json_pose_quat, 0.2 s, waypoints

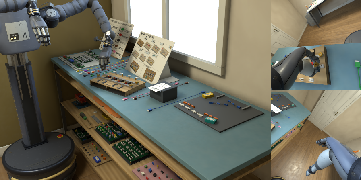R 435 73 1168, 0 0 -100, 100 0 0, 96, tips 15 -12 123, 21 106 124, 4 106 125, -13 107 122, -28 104 102. L 295 467 892, -1 0 -100, -63 78 0, 11, tips 14 -33 124, 24 -56 126, 6 -62 125, -10 -43 56, -22 -42 50. Base. Camera 2052 -331 1544, -79 47 -40, 52 85 -5
{"right": {"position": [0.435, 0.073, 1.168], "rotation": [0.000, -0.707, -0.707, 0.000], "gripper": 0.096, "thumb": [0.015, -0.012, 0.123], "index": [0.021, 0.106, 0.124], "middle": [0.004, 0.106, 0.125], "ring": [-0.013, 0.107, 0.122], "little": [-0.028, 0.104, 0.102]}, "left": {"position": [0.295, 0.467, 0.892], "rotation": [0.003, 0.331, -0.944, 0.000], "gripper": 0.011, "thumb": [0.014, -0.033, 0.124], "index": [0.024, -0.056, 0.126], "middle": [0.006, -0.062, 0.125], "ring": [-0.010, -0.043, 0.056], "little": [-0.022, -0.042, 0.050]}, "base": [0.000, 0.000, 0.000]}

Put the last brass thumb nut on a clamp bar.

{"left": {"position": [0.295, 0.468, 0.884], "gripper": 0.000, "thumb": [0.014, -0.046, 0.120], "index": [0.023, -0.052, 0.124], "middle": [0.006, -0.053, 0.121], "little": [-0.021, -0.042, 0.050]}}
